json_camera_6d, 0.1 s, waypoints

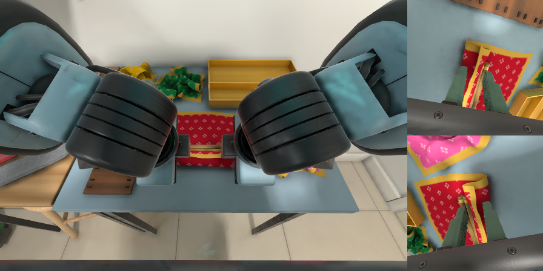R 72 40 354, -1 23 97, -1 97 -23, 24. L -66 37 354, 0 21 98, 0 -98 21, 24. Base. Head 0 54. Camera 364, 0 -58 -81
{"right": {"position": [0.072, 0.040, 0.354], "rotation": [1.000, 0.012, 0.006, -0.010, 0.973, -0.232], "gripper": 0.024}, "left": {"position": [-0.066, 0.037, 0.354], "rotation": [-1.000, 0.001, 0.001, -0.001, -0.977, 0.212], "gripper": 0.024}, "base": [0.000, 0.000, 0.000], "head": [0.002, 0.950]}

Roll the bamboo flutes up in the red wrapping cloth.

{"right": {"position": [0.072, 0.045, 0.364], "rotation": [1.000, 0.010, 0.006, -0.009, 0.977, -0.211], "gripper": 0.024}, "left": {"position": [-0.068, 0.041, 0.363], "rotation": [-1.000, 0.002, 0.001, -0.001, -0.981, 0.192], "gripper": 0.024}, "base": [0.000, 0.000, 0.000], "head": [-0.005, 0.949]}
